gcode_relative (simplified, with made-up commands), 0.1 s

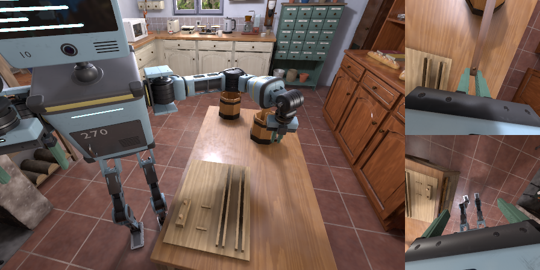R 417 -113 1184, 0 0 -100, 0 -100 0, 110. L 332 670 984, -15 8 -99, 49 87 0, 14. Base. Camera 836 159 1510, -75 26 -61, 34 94 -2

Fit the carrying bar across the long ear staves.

T2 G91 G1 X-2.7 Y0.1 Z-0.5 A0.0 B0.0 C0.0 S0.0
